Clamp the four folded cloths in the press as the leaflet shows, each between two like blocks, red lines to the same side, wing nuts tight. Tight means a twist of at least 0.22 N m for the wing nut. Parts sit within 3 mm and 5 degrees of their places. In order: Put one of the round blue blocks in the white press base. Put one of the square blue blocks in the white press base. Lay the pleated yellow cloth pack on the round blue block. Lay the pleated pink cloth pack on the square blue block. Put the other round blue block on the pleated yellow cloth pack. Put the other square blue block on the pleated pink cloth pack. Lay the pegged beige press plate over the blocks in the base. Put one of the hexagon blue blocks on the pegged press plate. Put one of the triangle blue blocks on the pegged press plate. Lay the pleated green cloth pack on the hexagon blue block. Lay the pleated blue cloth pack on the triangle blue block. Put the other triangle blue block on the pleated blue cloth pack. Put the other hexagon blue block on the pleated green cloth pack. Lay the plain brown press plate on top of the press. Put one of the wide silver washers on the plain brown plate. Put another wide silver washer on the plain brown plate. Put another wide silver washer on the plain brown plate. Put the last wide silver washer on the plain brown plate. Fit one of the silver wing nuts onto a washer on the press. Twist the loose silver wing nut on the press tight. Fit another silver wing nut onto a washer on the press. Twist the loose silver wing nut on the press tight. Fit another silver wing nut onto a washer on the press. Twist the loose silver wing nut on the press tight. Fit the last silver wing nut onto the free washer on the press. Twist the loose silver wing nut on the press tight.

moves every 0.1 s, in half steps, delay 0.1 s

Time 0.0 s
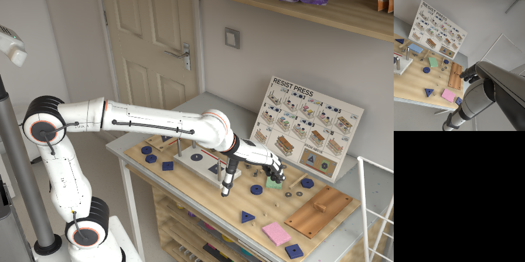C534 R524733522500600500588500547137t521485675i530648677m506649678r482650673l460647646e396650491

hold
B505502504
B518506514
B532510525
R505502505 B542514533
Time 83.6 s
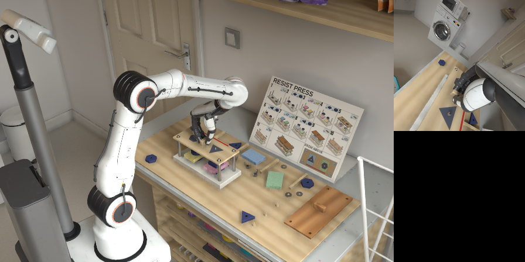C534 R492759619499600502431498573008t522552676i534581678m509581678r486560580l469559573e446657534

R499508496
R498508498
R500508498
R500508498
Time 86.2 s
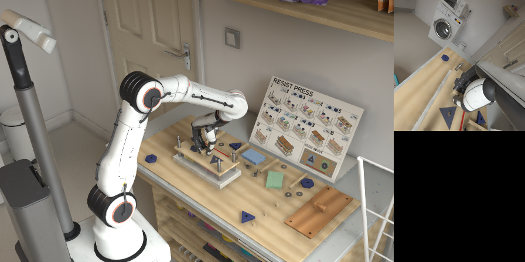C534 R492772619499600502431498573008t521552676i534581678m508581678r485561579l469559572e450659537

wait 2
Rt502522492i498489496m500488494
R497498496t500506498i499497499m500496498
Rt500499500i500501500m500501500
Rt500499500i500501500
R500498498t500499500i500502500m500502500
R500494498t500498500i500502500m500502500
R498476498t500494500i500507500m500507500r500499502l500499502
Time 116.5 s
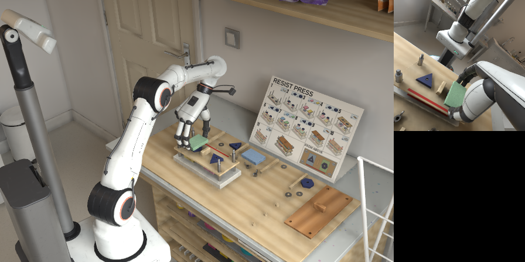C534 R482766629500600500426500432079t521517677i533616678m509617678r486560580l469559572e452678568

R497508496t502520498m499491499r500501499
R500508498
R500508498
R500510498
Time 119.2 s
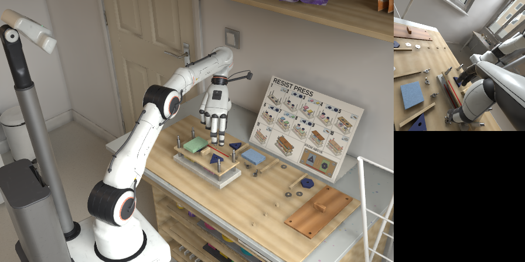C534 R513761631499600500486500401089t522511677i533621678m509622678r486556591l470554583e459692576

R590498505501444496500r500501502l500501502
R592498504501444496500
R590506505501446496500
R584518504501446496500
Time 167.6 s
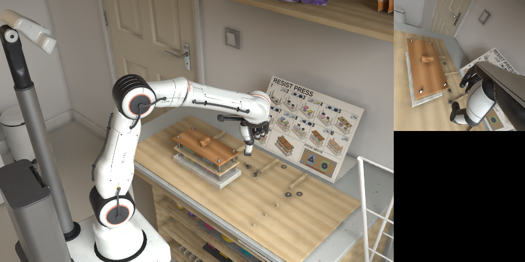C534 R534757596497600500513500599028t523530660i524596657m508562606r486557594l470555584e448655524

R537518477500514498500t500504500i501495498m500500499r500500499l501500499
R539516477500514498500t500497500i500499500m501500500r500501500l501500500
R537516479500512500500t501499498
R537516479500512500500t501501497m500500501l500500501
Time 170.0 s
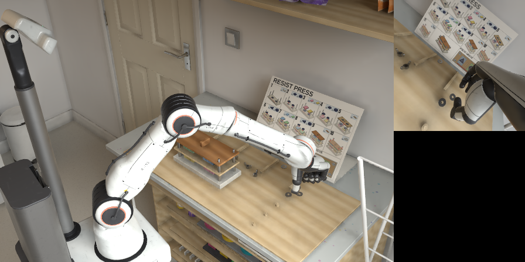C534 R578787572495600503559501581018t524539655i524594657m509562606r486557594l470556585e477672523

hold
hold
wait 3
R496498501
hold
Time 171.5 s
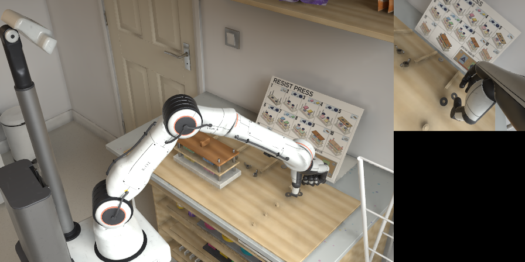C534 R578789573496600503559500581018t524539655i524594657m509562606r486557594l470556585e478672524

R496536499
R498524500
R498514500
hold
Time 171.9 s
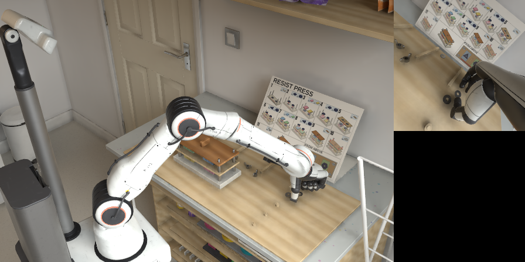C534 R577795573496600503559500581018t524539655i524594656m509562606r486557594l470556585e480674524

hold
Rt500502500i500498501
Rt500504500i500496501
Rt500504500
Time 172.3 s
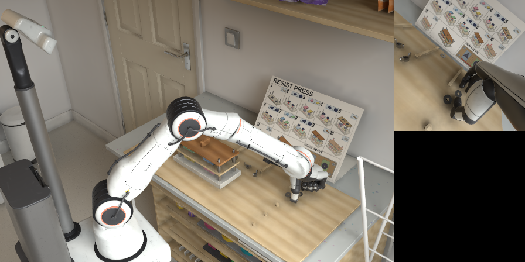C534 R577795573496600503559500581016t524541655i524593656m509561606r486557594l470555585e480674524

R496502499500500500500t500503500i500495500
R495502497t501502500i501495500
Rt500502500i501495500
Rt500503500i501495500
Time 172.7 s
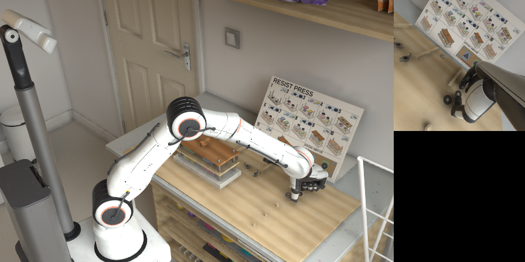C534 R577795573496600503559500581009t524544655i525588657m509561606r486557594l470555585e480674524

Rt500503500i500495500
Rt500503500i500495500
Rt500503500i500495500
Rt500503500i501495500
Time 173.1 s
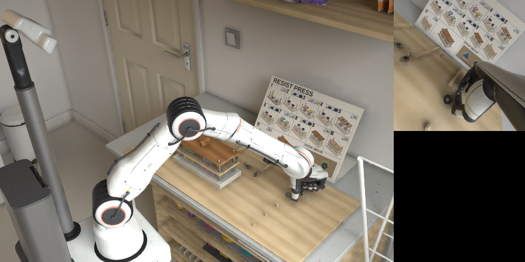C534 R577795573496600503559500581005t524547655i525584657m509561606r486557594l470555585e480674524

Rt500501499i500498499
Rt501505497i501494497m500500497r500501497l500500497
Rt501509495i502490495m500499495r500500496l501500496
Rt501511495i502489495r500500496l501501496
Rt501512495i502488495m500500495r500500496l501501496
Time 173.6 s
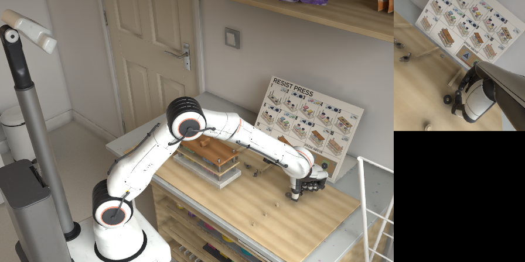C534 R577795573496600503559500581005t525547655i526584657m509561602r486557591l470556582e480674524

Rm500500495r500500496l501501496
Rr500500496
Ri502488494m500500496r500501496l500501497
R498494500m500500496r500501496l500501497
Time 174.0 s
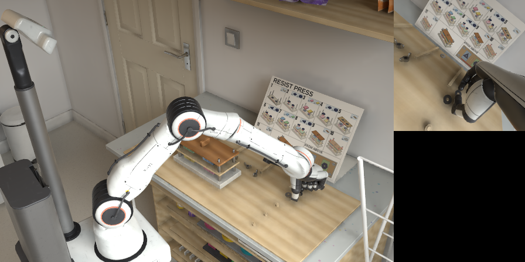C534 R577795573496600503559500581004t525547655i526584657m509561596r486557586l470557577e480674524

R498478500
R498456500t501510495i502490495m500501496r499501497l500501497
R496426501502504500500t500507497i501493497r499501497
R492406503500506500500t500506497i501494497m500502497r499502498l500501498
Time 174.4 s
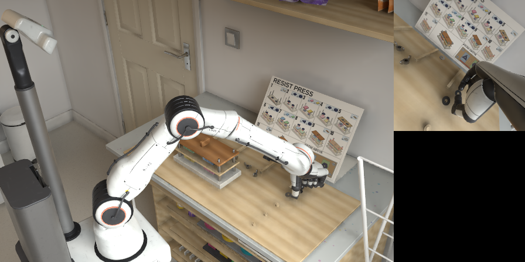C534 R577786573496600504560499580005t525547655i525584657m509562591r486558581l469559573e476671523

R470404513500510500500t500507497i501493497m500502498r500502498l500501499
R444420528500512502500t501508496i502492496r500502499
R422444540498514500500t501509496i502491496r500502499
R409466548498514500500t501510495i502490495
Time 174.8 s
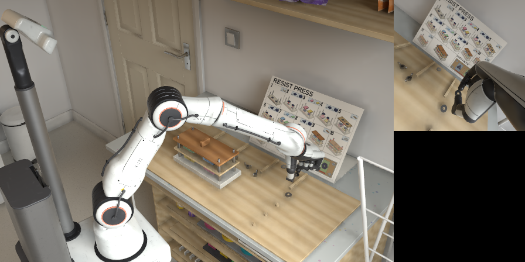C534 R567769579497600504567499574006t525547655i526584657m509564589r486560580l469560572e461660523

R401478552498514502500t501511495i502489494
R403480549500514502500t501512495i502488494
R403480549500514500500
R403480549498514500500
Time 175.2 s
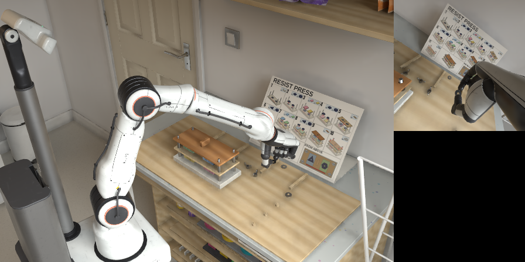C534 R549765589497600505574499567006t525547655i526584657m509564589r486561579l469560572e443653522

R405480549498514502500
R411482546500512502500
R420484540500510502500
R427488537500510502500
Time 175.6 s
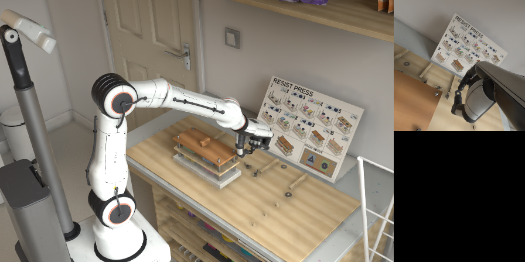C534 R529761599498600505580499559006t525547655i526584657m509564589r486561579l469560572e430651519

R448496527500508502500
R466504516500506502500
R485506507
hold
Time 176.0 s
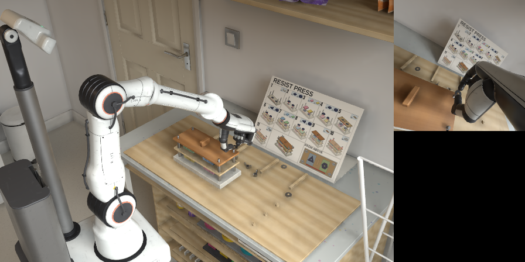C534 R519761605499600505584499555006t525547655i526584657m509564589r486561579l469560572e427650518

Rt501511495i502489495
R500498498500498502500t500508496i501493496
Rt500506497i500494497
hold
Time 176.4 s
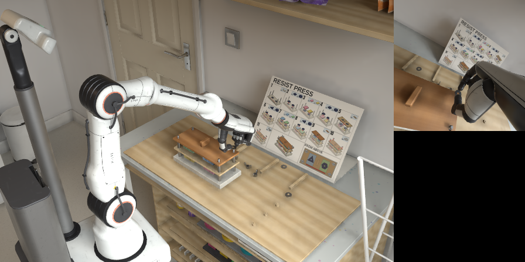C534 R519761605497600505583499556006t525547655i525584657m509564589r486561579l469560572e427650518

hold
R500498498500502500500
hold
hold
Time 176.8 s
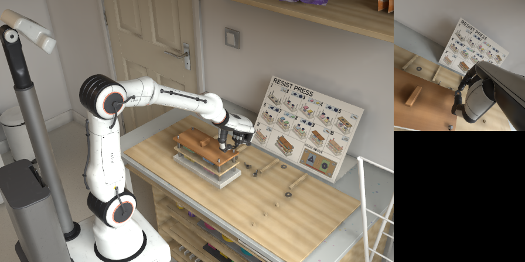C534 R519761605497600505584500555006t525547655i525584657m509564589r486561579l469560572e427650518

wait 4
R500500498
hold
R499500496
hold
hold
hold
R500502498
R500506498
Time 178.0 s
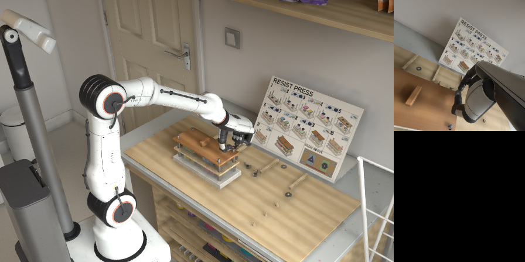C534 R519761604497600505584500555006t525547655i525584657m509564589r486561579l469560572e427650518

R500508500
R498508502
R498504498
R497502494
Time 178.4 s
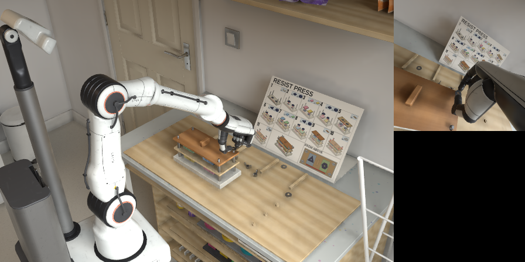C534 R519763605497600505584500555006t525547655i525584657m509564589r486561579l469560572e428650519

R501500494
R503502495i501494497
R504502499
R502502502
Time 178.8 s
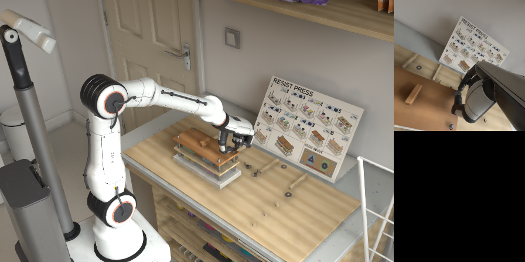C534 R519764604497600505584500555006t525546655i525583657m509564589r486561579l469560572e428650519

R498500502
R496498501
R496498499
R497500496
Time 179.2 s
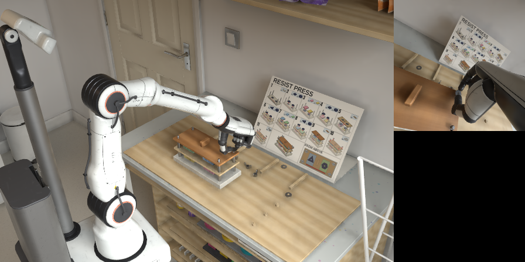C534 R519764605497600505584500555006t524547655i525583657m509564589r486561579l469560572e428650519

R499502496t501507497
R500504498
R500506498t500506498
R500508498
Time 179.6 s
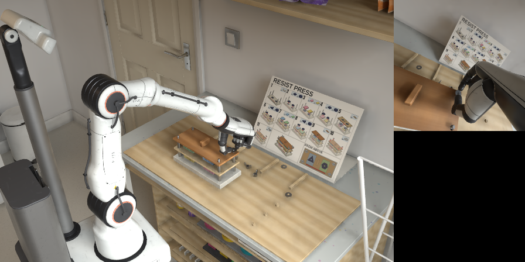C534 R519765605497600505584500555006t524547655i525584657m509564589r486561579l469560572e428650519

R500508498
R500508498
hold
Rt501504498i501496498m500500502r500500501l501499501
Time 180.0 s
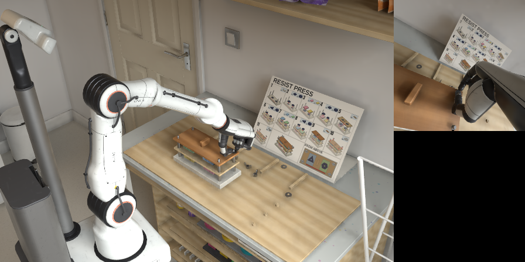C534 R519766605498600505584499555005t524547655i525583657m509564589r486561579l469560572e429651520

Rm500499504r500499503l501499503
Rm500499505r500498504l501498504
Ri500496499m500499504r500499502l501499502
Rt500501500i500498500m500500499r500500499l500500499
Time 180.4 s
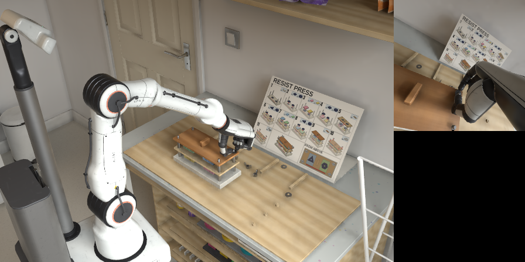C534 R519766605498600505584499555005t525547654i526583656m509563594r486559583l470558576e429651520

R500498498t500499500i500501500m500500497r500501497
Rl500501498
R500498498t500498500i500503500m500501498
R500496498t500497500i500503500m500501499
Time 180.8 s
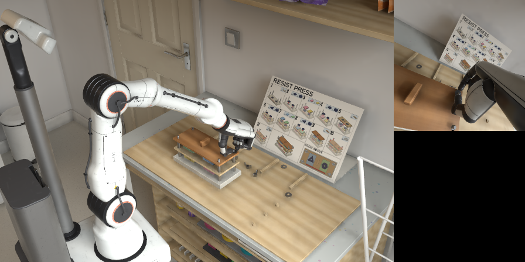C534 R519766605497600505584500555006t525547655i526584656m509563591r486560581l469559573e429651520

R500494498t500495500i499506500m500500501r500500501l500500501
R500482498t500493500i499509500m500499507r500500505l501498505
R502466500i499507500m500498510r500498505l500498504
R521454502500498500500m500499510r500496506l501496505
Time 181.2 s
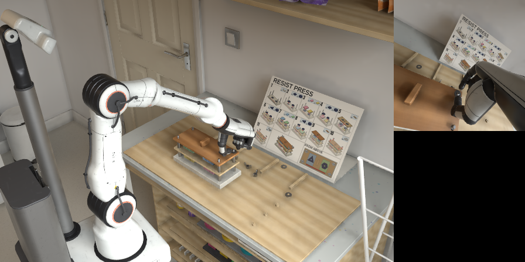C534 R519764605498600505584499555016t525540655i525592656m509562595r486560584l469557576e428650518

R544452507500496500500m500500507r500497505l501497504
R559476510500486500500m500500505r500498505l501498504
R563510511500478500500
R567530511500474500500r500500503l501501502
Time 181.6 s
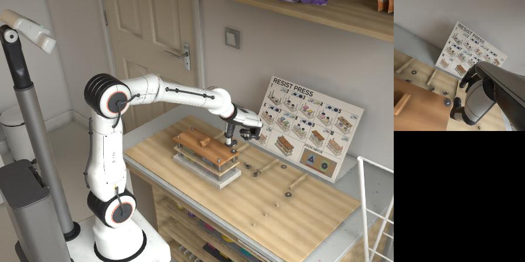C534 R529757606497600504579500561019t525538655i524594656m509562604r486556590l470554581e435652523

R571534512502470500500
R573536512502468500500r499501502l500501502
R577540513502466500500
R586542516502462500500
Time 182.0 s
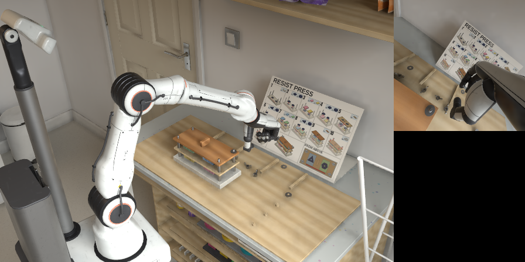C534 R544765609495600502563501578019t525538655i524594656m509561605r486556593l470555584e453658531

R594548516504458497500l500500501
R590554515504460497500
R577556513502464500500
R556558508502476500500
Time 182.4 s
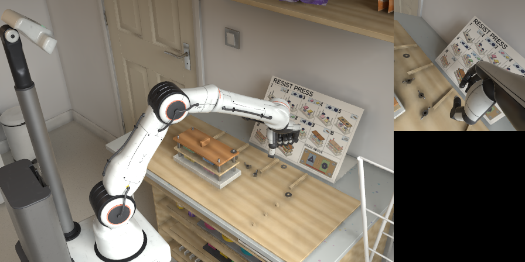C534 R566777613494600500533502594019t525538655i524594656m509561605r486557594l469555585e476675539

R531558505504488499500
R513544502504496497500
R504530497
R500514498
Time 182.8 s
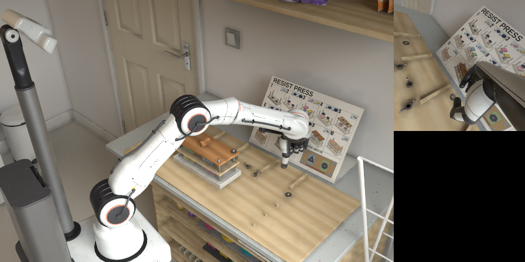C534 R570786614494600501528501596019t525538655i524594656m509561605r486557594l469555585e483683540

hold
hold
hold
R498498498
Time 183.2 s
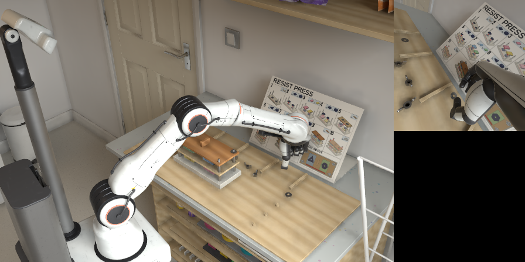C534 R570788614495600501528500596019t525538655i524594656m509561605r486557594l469555585e483683540

hold
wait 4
R498516500
R496532501
R496536499
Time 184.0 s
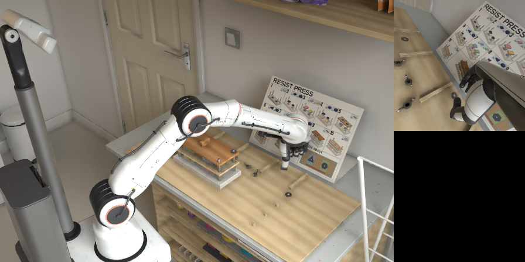C534 R570792614495600501528500596019t525538655i524594656m509561605r486557594l469555585e483684541

R498526498
R498514498
hold
Rt499501500
